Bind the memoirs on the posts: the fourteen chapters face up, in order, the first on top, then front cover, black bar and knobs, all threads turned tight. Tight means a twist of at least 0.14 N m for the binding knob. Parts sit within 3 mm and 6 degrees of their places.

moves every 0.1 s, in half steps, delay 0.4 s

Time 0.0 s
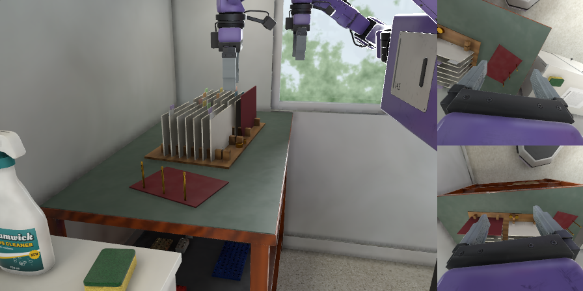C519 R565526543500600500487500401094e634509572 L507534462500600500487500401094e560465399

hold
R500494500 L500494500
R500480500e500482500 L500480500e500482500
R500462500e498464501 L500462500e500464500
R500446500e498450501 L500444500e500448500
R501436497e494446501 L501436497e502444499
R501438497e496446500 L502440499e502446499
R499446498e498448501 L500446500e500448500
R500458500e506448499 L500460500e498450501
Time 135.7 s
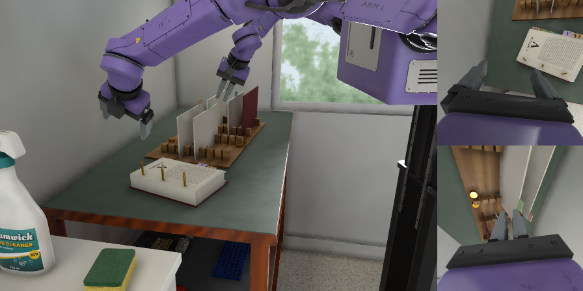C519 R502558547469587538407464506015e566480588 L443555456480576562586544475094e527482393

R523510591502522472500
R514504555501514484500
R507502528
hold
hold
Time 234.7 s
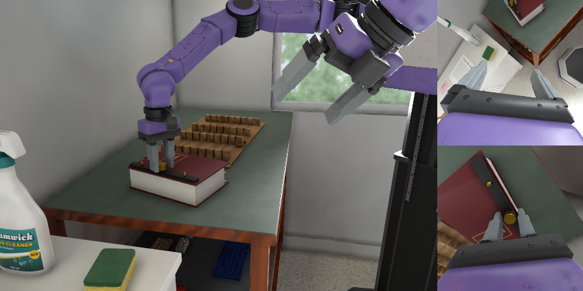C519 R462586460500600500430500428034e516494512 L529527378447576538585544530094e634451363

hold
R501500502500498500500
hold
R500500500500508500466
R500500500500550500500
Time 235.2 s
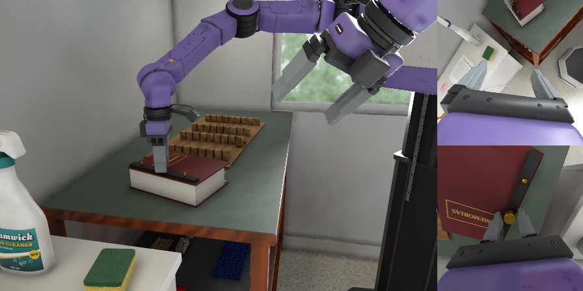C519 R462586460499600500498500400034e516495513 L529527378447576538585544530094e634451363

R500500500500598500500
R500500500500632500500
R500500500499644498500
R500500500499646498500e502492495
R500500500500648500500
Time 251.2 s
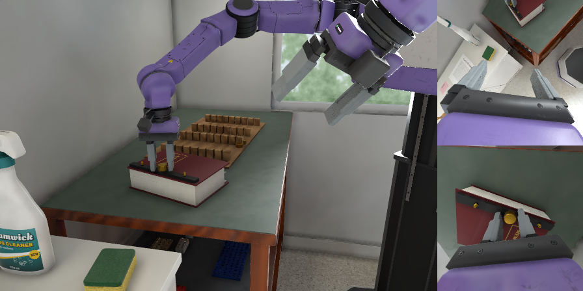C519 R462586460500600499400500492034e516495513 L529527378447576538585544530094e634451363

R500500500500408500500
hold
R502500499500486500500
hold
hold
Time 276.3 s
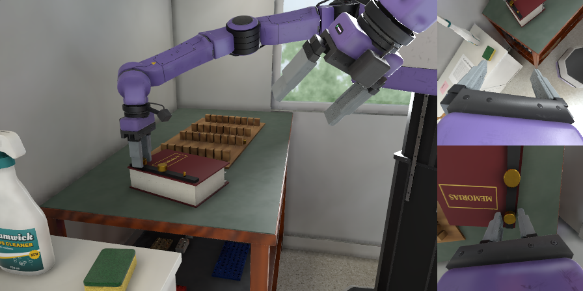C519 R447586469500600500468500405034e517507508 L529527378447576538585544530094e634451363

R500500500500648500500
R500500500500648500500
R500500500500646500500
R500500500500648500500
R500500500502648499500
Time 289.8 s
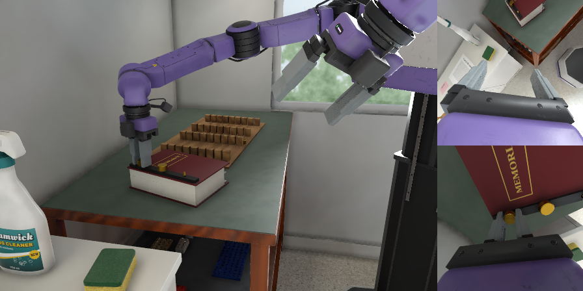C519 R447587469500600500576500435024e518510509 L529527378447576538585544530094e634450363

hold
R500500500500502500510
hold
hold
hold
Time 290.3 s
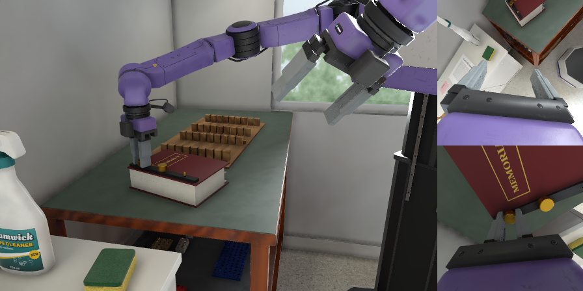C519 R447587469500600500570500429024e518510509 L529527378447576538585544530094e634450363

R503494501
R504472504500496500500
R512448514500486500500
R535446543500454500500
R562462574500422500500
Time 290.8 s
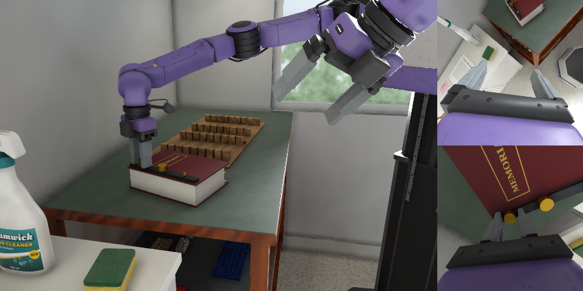C519 R447587469500600500569500428034e518510509 L529527378447576538585544530094e634450363

R588484604499392498500
R602496619501374497500
R608502627501366497500
R610504626501362497500
R612508625501362497500
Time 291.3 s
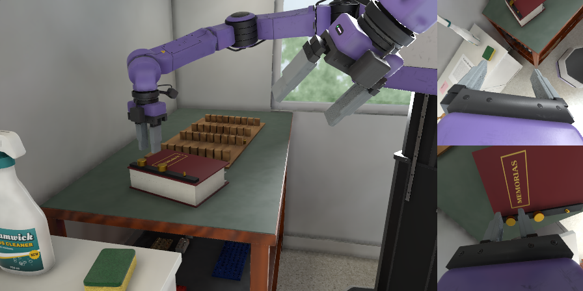C519 R454578477499600500588501452034e517503525 L529527377447576538585544530094e634451363

R612512625501362497500
R610516626499362498500
R608520627499364498500
R608526627501364497500e625492585 Le500502500
R609530624502364499500e627482571
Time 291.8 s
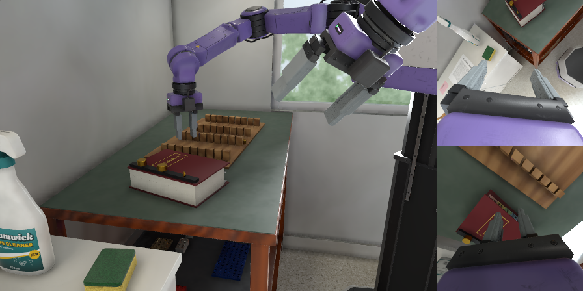C519 R477579504499600500587501549034e531499559 L529527378447576538585544530094e634451363

R607532625502364499500e625468554
R605530622500366500500e626464542
R598528616500376500500e612456527
R588526604500388500500
R566520579502416499500
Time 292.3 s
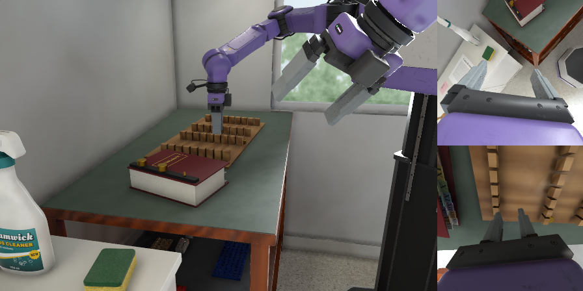C519 R501584532500600500503500600034e558498580 L529527378447576538585544530094e634451363

R544512552502442499500
R524506526501468497500
hold
hold
R500500500500500500500
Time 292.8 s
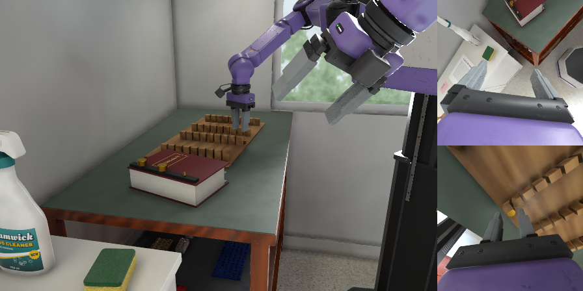C519 R520590554499600500428499569034e581489586 L529527378447576538585544530094e634451363

hold
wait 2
R499510498500510500500
R498524496500518500500
R498546496500520500500
R498562496500514500500
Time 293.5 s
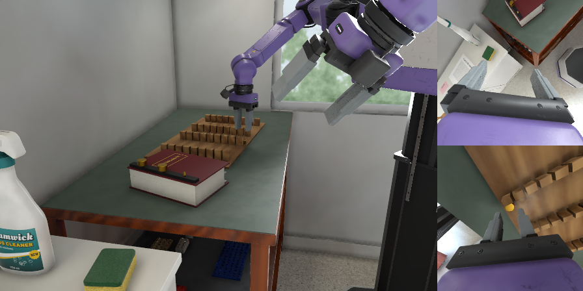C519 R522590556500600500421500562034e584488586 L529527378447576538585544530094e634451363

R499560498
R500546500
R500524500
hold
hold
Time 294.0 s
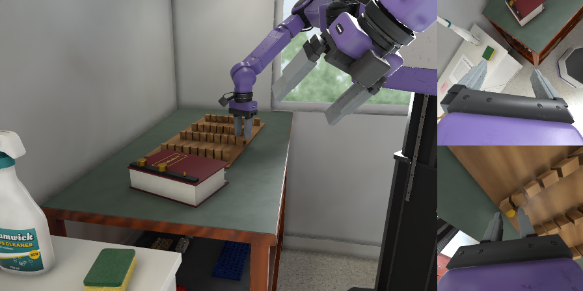C519 R521598556500600500428500570034e580491586 L529527378447576538585544530094e634451363

R500500500
R500500500500500500466
hold
hold
hold
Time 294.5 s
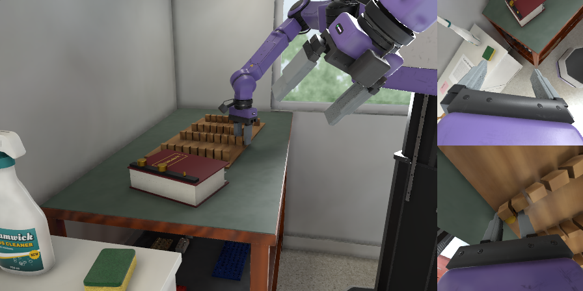C519 R521603556500600500428500570034e577493586 L529527378447576538585544530094e634451363

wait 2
R501478502
R500454500
R498422492500494500500
R494408479500482500500
R481412445500462500500
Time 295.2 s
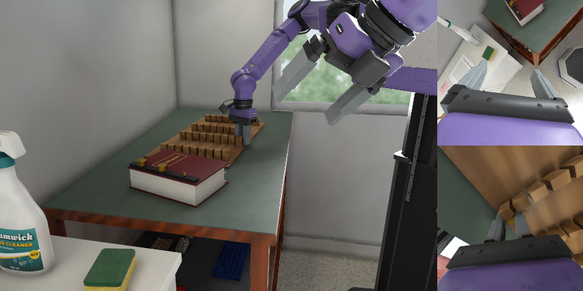C519 R521603556500600500428500570024e577493586 L529527378447576538585544530094e634451363

R465430412500440500500
R449450380500420500500
R438464363500408500500
R436470353499402498500
R437472351500400500500
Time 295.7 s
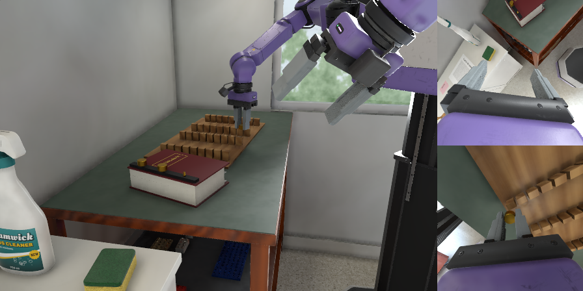C519 R520586551500600500419500559024e583489586 L529527378447576538585544530094e634451363

R438472350498398501500
R438476350498398501500
R437480351498398501500
R436486349500398500500
R434490350498398501500
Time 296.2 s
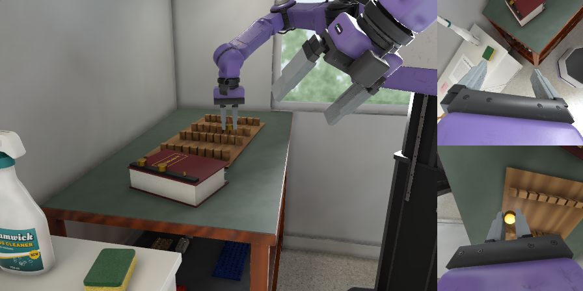C519 R506579520500600501400500492024e560493581 L529527378447576538585544530094e634451363

R436496349498398501500e404534376
R436498349498398501500e420532370
R437498351498400501500
R442498361498406501500
R448498378499418503500
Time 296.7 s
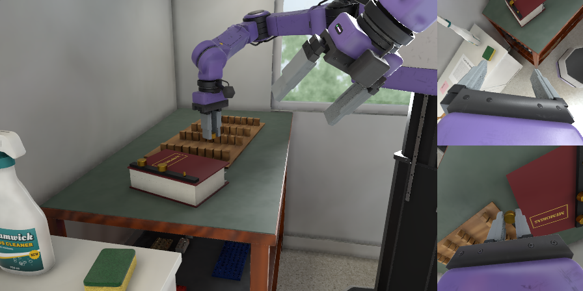C519 R492575487501600500434501425024e534501561 L529527378447576538585544530094e634451363

R461498408499438503500
R472498440499458503500
R486500471498478501500
hold
hold
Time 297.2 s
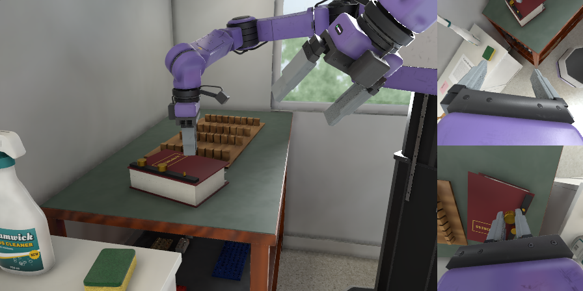C519 R479575457501600500499500400024e519506532 L529527377447576538585544530094e634451363

hold
hold
hold
hold
hold
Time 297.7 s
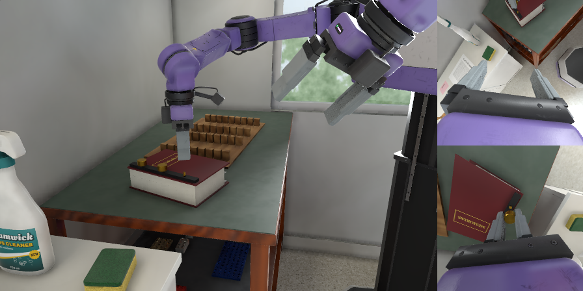C519 R477575451500600500513500401024e517506523 L529527378447576538585544530094e634451363

hold
R500514500
R499530498501500502500
R499544498
R499546498
R500538500
R502528499
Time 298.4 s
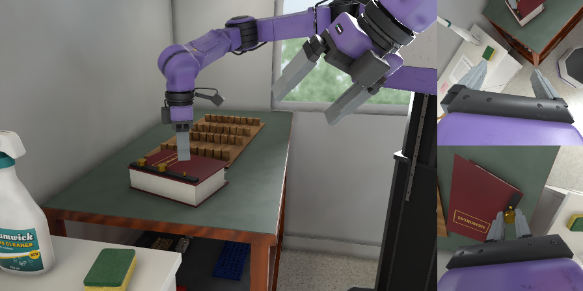C519 R477576451500600500513500401024e517506523 L529527378447576538585544530094e634451363

R502520499
R500514500
hold
R500502500
hold
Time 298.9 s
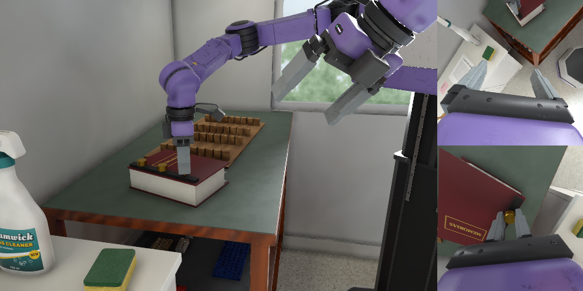C519 R477584451500600500513500401024e518509522 L529527378447576538585544530094e634451363

hold
R500502500500550500500
R500502500500598500500e504516503
R500502500500636500500
R500502500500646500500
R500502500500648500500
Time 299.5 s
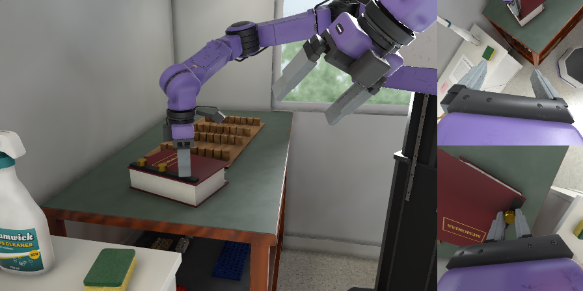C519 R477585451499600500512500401024e518510521 L529527378447576538585544530094e634451363

R501502502500648500500e506522504
R500502500500648500500
R500502500500648500500
R500502500500648500500
R500502500500648500500e507524501
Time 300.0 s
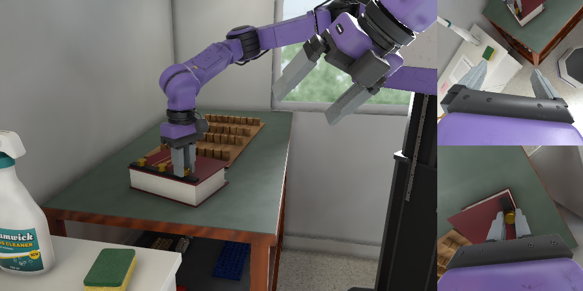C519 R477585451500600500423500437024e518513521 L529527378447576538585544530094e634451363

R500502500500648500500
R500502500500648500500
R500502500500646500500
R500502500500646500500
R500502500500648500500e508524498
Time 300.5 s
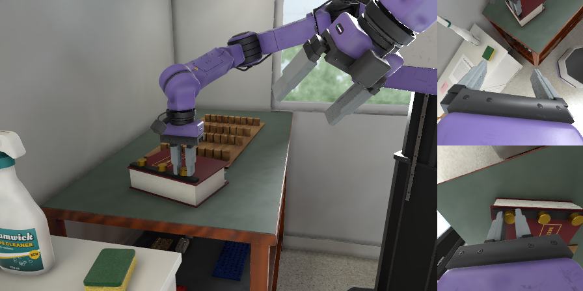C519 R477586451500600500409500542024e520517522 L529527378447576538585544530094e634451363

R500502500500648500500
R500502500500648500500
R500502500500648500500e511528495
R500502500500648500500
R500502500500646500500
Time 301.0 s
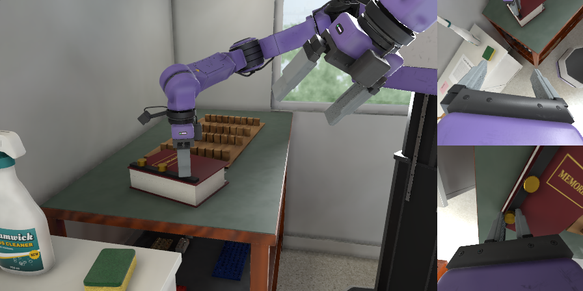C519 R477586451500600500498500600024e521522522 L529527378447576538585544530094e634451363

R500502500500646500500
R500502500500646500500
R500502500500648500500e503508496
R500502500500640500500
R500502500500598500500
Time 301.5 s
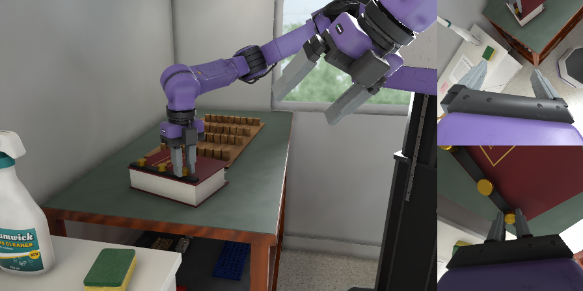C519 R477586451499600500589501546024e523527521 L529527378447576538585544530094e634451363

R500502500500542500510
R500502500500466500500
R500502500500406500500
R500498500500368500500
R500498500500354500500
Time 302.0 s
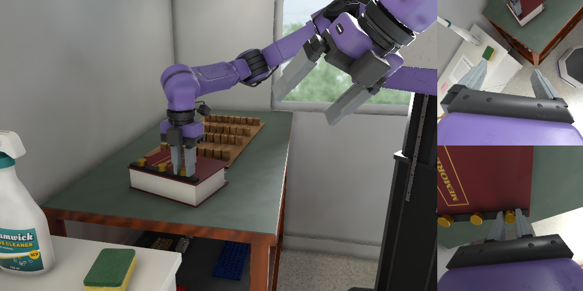C519 R477586451499600500588501453024e524530520 L529527378447576538585544530094e634451363

R500498500500352500500
R500500500500352500500
R500500500500354500500
R500500500500354500500e494482501
R500500500500354500500
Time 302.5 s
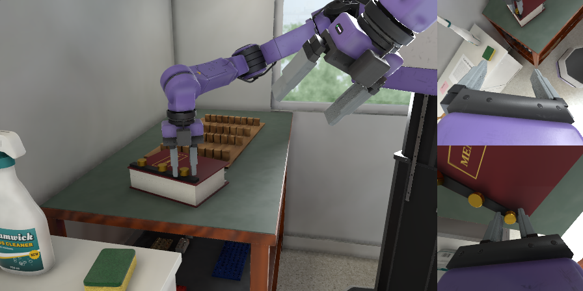C519 R477586451499600500596501527034e523526521 L529527378447576538585544530094e634451363

R501500502500352500500
R500500500500352500500
R500498500500352500500
R500498500500354500500e493482499
R500498500500354500500
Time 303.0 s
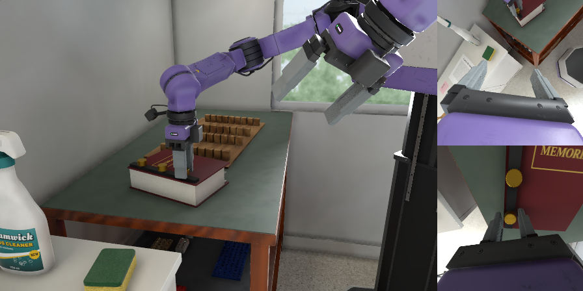C519 R477586451499600500518500598034e521521522 L529527378447576538585544530094e634451363

R502500499500354500500
R500498500500352500500
R500500500500352500500e496486497
R501500502500352500500
R500500500500354500500
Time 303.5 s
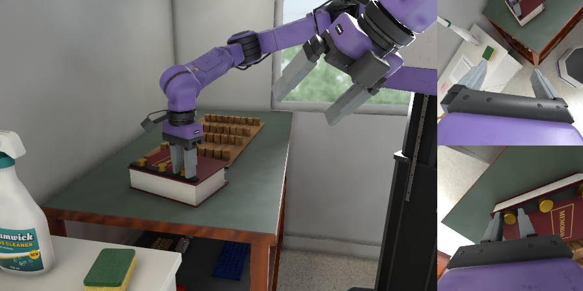C519 R477586451499600500419500559034e519516522 L529527378447576538585544530094e634451363

R500500500500354500500
R500500500500354500500
R500500500500352500500e496488497
R500498500500352500500
R501500502502360499500
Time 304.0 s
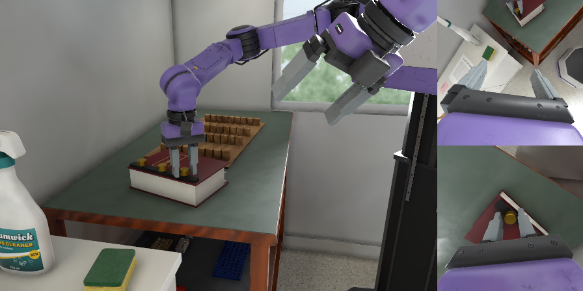C519 R477586451499600500412499453034e518512522 L529527378447576538585544530094e634451363

R500498500500402500500
hold
R500500500500486500500
hold
hold
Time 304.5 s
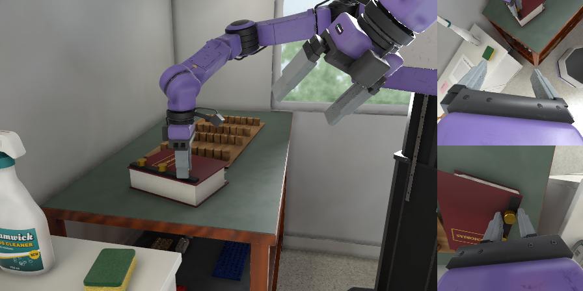C519 R477586451500600500500500400034e518509521 L529527378447576538585544530094e634451363

R500500500500550500466
R500500500500600500500e504516503
R500500500500636500500
R500500500500646500500
R500500500500648500500
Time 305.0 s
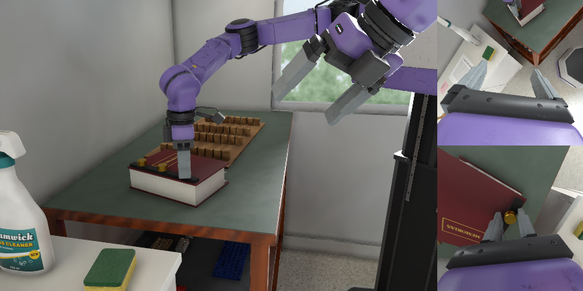C519 R477586451500600500513500401034e517508521 L529527378447576538585544530094e634451363

R500500500500648500500
R500500500500648500500e504516503
R500500500500646500500
R500500500500646500500
R500500500500648500500e505522502
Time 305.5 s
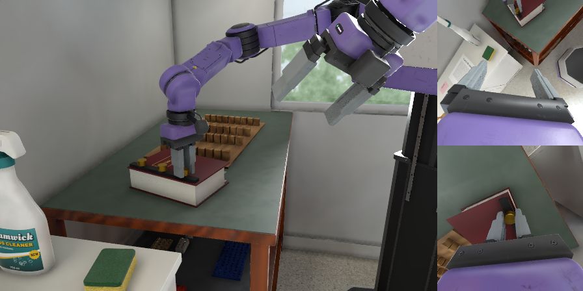C519 R477586451500600500422500437024e518511521 L529527378447576538585544530094e634451363

R500500500500648500500
R500500500500648500500
R500500500500646500500
R500500500500646500500e506522499
R500500500500648500500
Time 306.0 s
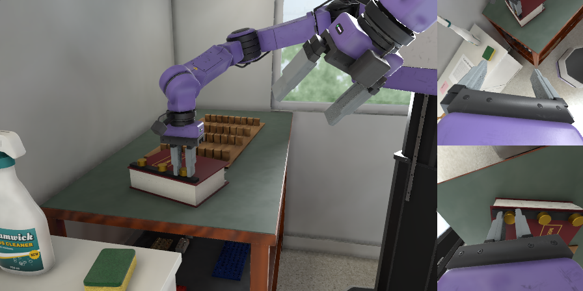C519 R477586451500600500409500542024e519515522 L529527378447576538585544530094e634451363

R500500500500648500500
R500500500500648500500
R500500500500648500500e509526496
R500500500500648500500
R500500500500648500500
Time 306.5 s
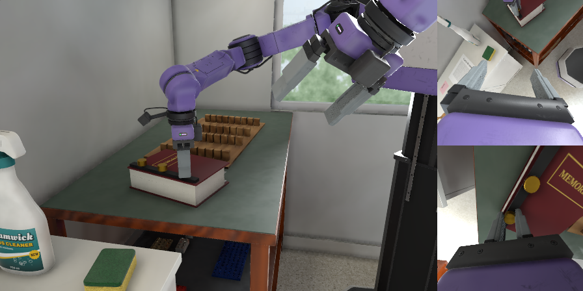C519 R477586451500600500487500599024e520519522 L529527378447576538585544530094e634451363

R500500500500646500500
R500500500500646500500
R500500500500646500500
R500500500500640500500e512528492
R500500500500598500500
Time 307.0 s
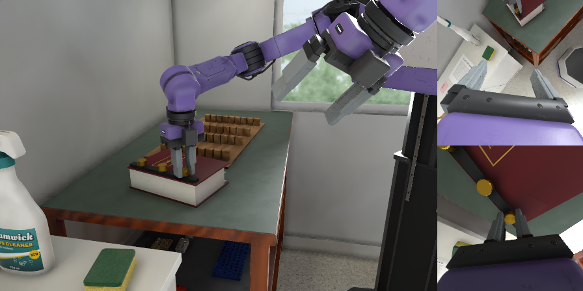C519 R477586451500600500589500545024e522524521 L529527378447576538585544530094e634451363

R500500500500542500510
R500500500500466500500
R502500499500406500500
R500500500500368500500
R500498500500354500500
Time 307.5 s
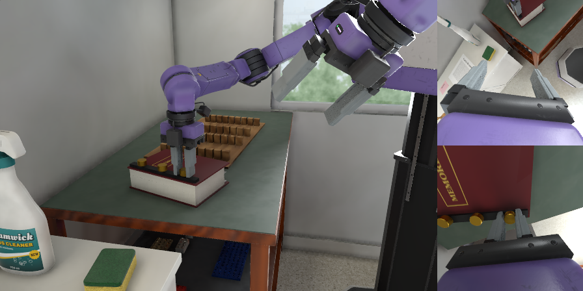C519 R477586451500600500588500453025e524529520 L529527378447576538585544530094e634451363

R500498500500352500500
R501498502500352500500e491478504
R501500502500354500500
R500500500500354500500
R502500499500354500500
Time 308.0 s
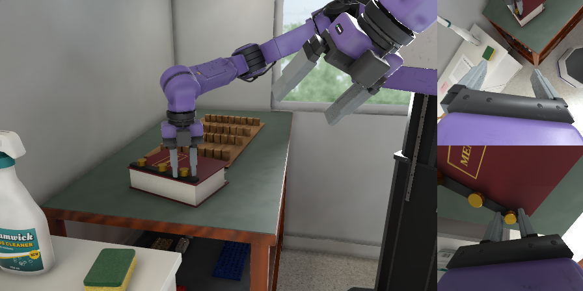C519 R477586451499600500596500527034e523526521 L529527378447576538585544530094e634451363

R500498500500352500500
R500500500500352500500e494484501
R500500500500352500500
R500500500500354500500
R500498500500354500500
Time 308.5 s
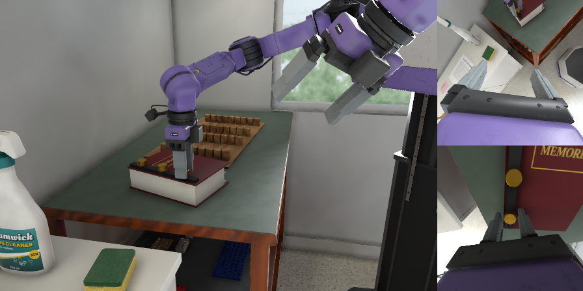C519 R477586451499600500518500598034e521521522 L529527378447576538585544530094e634451363

R500500500502354499500
R500500500502352499500e496484497
R500500500500352500500
R502500499499352498500
R500498500499354498500
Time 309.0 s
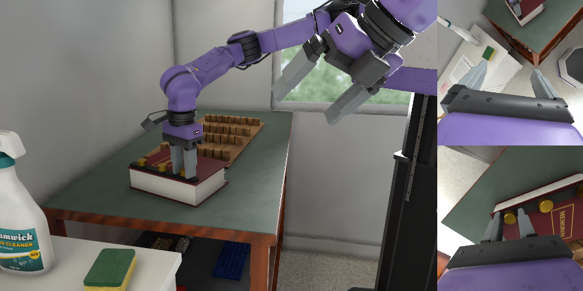C519 R477586451499600500419500559034e519516522 L529527378447576538585544530094e634451363

R500498500500354500500
R500498500500352500500e497486499
R500500500500352500500
R501500502500352500500
R500500500500362500500
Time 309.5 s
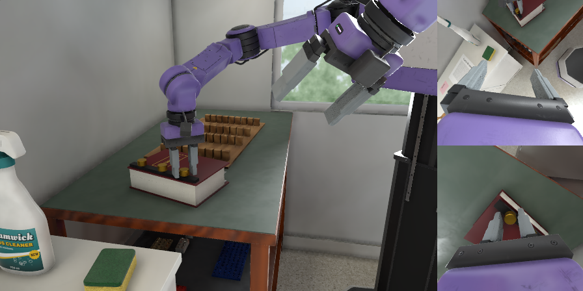C519 R477586451500600500407500464034e518512521 L529527378447576538585544530094e634451363

R500498500500402500500
R500500500
hold
hold
hold
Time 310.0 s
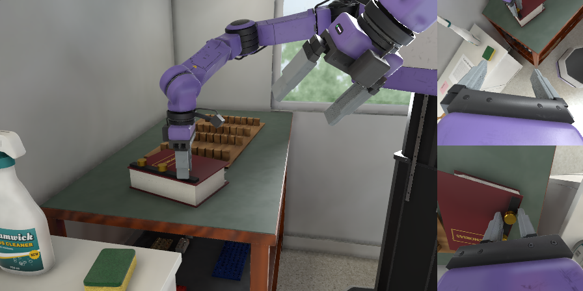C519 R477586451499600500500500400034e518509521 L529527378447576538585544530094e634451363

R500500500500550500466e503514501
R500500500500600500500
R500500500500636500500
R500500500500644500500
R500500500500646500500
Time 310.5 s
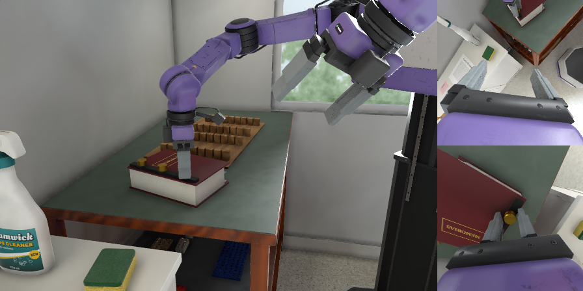C519 R477586451499600500512500401034e517508521 L529527378447576538585544530094e634451363

R500500500500648500500
R500500500500648500500e504518503
R500500500500648500500
R500500500500648500500
R500500500500648500500e505520502
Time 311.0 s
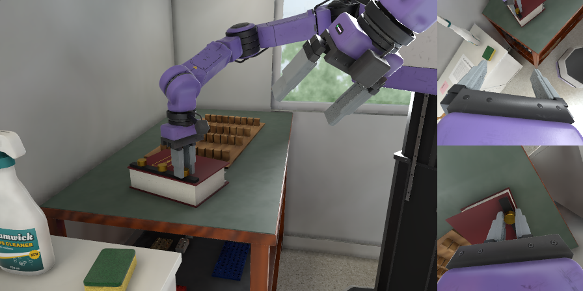C519 R477586451500600500423500437024e518511521 L529527378447576538585544530094e634451363

R500500500500648500500
R500500500500648500500
R500500500500646500500
R500500500500646500500e507522501
R500500500500646500500
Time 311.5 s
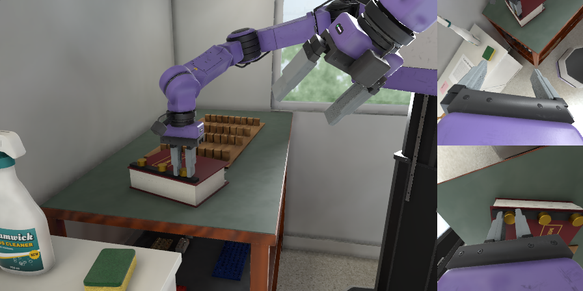C519 R477586451500600500409500542024e519515522 L529527378447576538585544530094e634451363

R500500500500648500500
R500500500500648500500
R500500500500648500500e510526497
R500500500500648500500
R500500500500648500500
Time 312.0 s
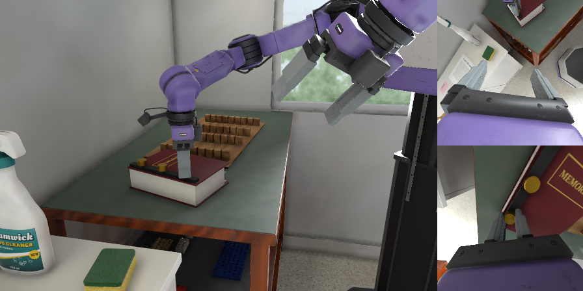C519 R477586451500600500498500600024e520519522 L529527378447576538585544530094e634451363

R500500500500646500500
R500500500500646500500
R500500500500646500500e513528494
R500500500500640500500
R500500500500598500500
